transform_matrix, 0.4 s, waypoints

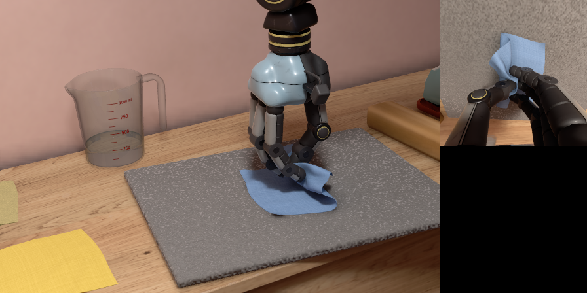R 775 -146 895, 0 0 -100, 80 60 0, 0, tips 0 -8 176, 30 0 177, 0 15 179, -30 1 177. Camera 552 811 1368, 30 -86 -41, -95 -31 -5
matrix: -0.599 0.801 0.000 0.775 0.801 0.599 -0.004 -0.146 -0.003 -0.003 -1.000 0.895; gripper: 0.000; thumb: 0.000 -0.008 0.176; index: 0.030 0.000 0.177; middle: 0.000 0.015 0.179; ring: -0.030 0.001 0.177

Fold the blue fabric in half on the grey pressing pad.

matrix: -0.600 0.800 -0.001 0.774 0.800 0.600 -0.004 -0.147 -0.003 -0.004 -1.000 0.895; gripper: 0.030; thumb: 0.000 -0.029 0.176; index: 0.030 0.021 0.177; middle: 0.000 0.026 0.178; ring: -0.030 0.025 0.178
